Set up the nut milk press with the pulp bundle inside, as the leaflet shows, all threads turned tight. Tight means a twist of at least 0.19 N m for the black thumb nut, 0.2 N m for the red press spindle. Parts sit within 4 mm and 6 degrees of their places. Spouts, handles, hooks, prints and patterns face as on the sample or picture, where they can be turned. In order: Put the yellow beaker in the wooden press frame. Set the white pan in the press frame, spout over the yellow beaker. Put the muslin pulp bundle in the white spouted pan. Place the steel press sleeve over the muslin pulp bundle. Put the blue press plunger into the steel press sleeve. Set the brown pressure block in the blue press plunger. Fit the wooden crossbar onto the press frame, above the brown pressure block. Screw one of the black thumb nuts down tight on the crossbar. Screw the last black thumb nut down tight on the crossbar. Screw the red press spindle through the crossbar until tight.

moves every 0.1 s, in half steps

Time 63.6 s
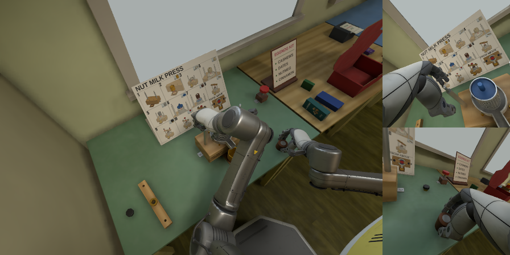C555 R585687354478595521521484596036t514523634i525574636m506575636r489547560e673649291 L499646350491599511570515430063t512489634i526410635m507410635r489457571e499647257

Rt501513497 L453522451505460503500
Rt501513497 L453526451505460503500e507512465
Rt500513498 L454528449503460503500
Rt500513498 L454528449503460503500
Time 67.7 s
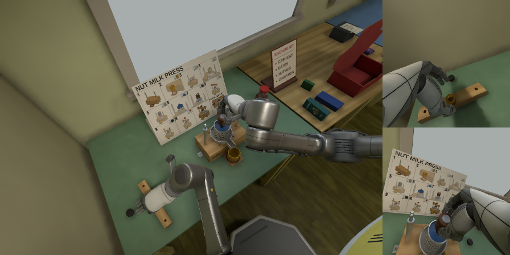C555 R516645364474596511486485598036t514522634i526573635m507574635r489547560e611643324 L445680296469594513577517562063t512489634i526409635m507409635r489457571e512656225

R502504500498500498500t499513497
R502508498t499513498
R502510498t499513498
R504510499t499513498
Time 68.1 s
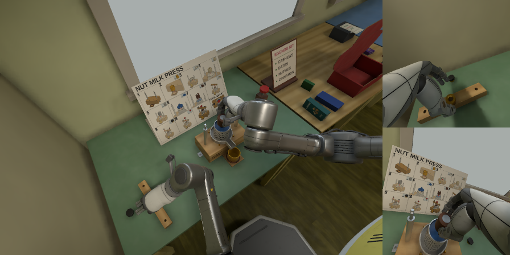C555 R516647364475596511486485598036t514522634i526573635m507574635r489547560e611643324 L445680296469594513577517562063t512489634i526409635m507409635r489457571e512656225

R504510499t499513498
R502510498t499513498
R502510498t499513498
R502510498t499513497
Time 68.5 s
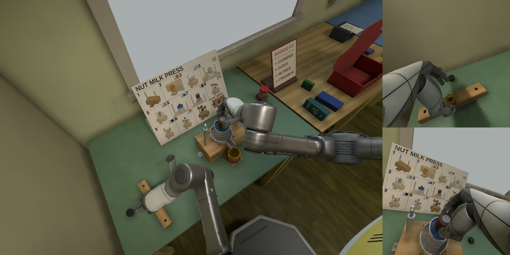C555 R516650364475596511486485598036t514522634i526573635m507574635r489547560e612644323 L445680296469594513577517562063t512489634i526409635m507409635r489457571e512656225

R502510498t499514497
R502510498t499513497
R502508498t499513498e507496508
R502508498t499513498e508494512
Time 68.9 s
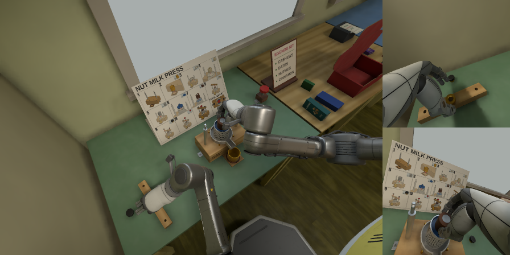C555 R516652364475596511486485598036t514522634i526573635m507574635r489547560e613644323 L445680296468594513577517562063t512489634i526409635m507409635r489457571e512656225

R504510501t499513498e506496511
R504510501t499513497e505498507
R502506498t499513497
Rt499514497
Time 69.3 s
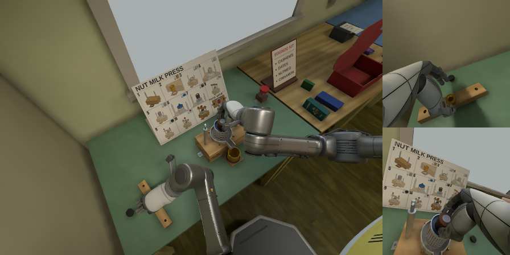C555 R516654364475596511486485598035t514522634i526573635m507574635r489547560e614643325 L445680296468594513577517562063t512489634i526409635m507409635r489457571e512656225

Rt499516497i499494499m500491497
Rt499517497i499493499
Rt499515497i499494498m500492497 Lt501497500i500501500m500501500
Rt500505499i500498499m500497499 L500510498500498500500t501493500i500505500m500505500
R502504500t500499500i500501500m500501500 L500522498t501494500
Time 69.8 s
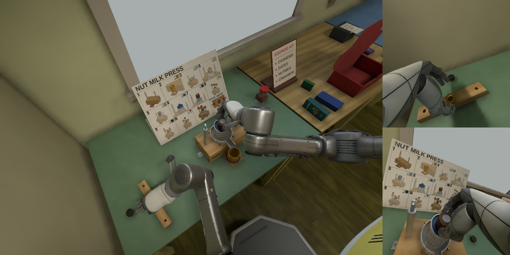C555 R516654364475596511486485598036t514522634i526573635m507575635r489547560e614643324 L444682295468594512576517563056t513484634i526412635m506412635r489457571e512656226

L500532498t501495500i500505500m500505500
Rt500499500i500501500m500501500 L502534498t501496500i500505500m500505500
Ri500501500m500501500 L502532498502500500500i500505500m500505500
R502498498t500498500i500503500m500503500 L502528498t501496500i500505500m500505500
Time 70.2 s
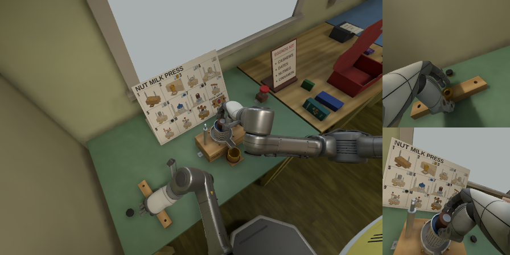C555 R516654364475596511486485598040t514520634i526575635m507577635r489547560e614643324 L444689295468594513576517563045t514480634i526418635m506419635r489457571e514656225

R503484497t499494500i500508500m500508500r500499503 L502518498t501496500i500505500m500505500
R502468498t499491500i500511500m500510500r500499505 L502510498t501496500i500505500m500505500
R502460498t499495500r500499506 Lt501496500i500505500m500505500
R500460498t500499500r500499506 Li500505500m500505500
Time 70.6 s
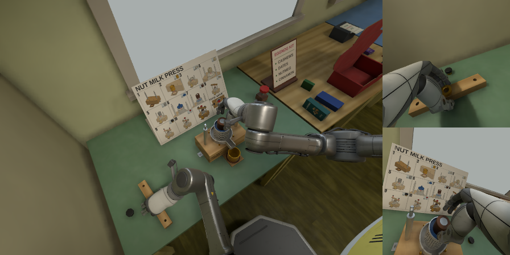C555 R517648364475596511486485598057t512513634i526586635m507587635r489545566e612643325 L445690296469594514576516563036t514476634i526424636m506425635r489457571e514656225

R500470500r500499505 Lt501496500i500505500m500505500
R500484500r500498504 Li500506500m500505500
Lt500499500i499501500m500501500
Lt501489498i499504499m500504498r500500499
R500498498r500500501 Lt502478494i498509497m500508496r500500497
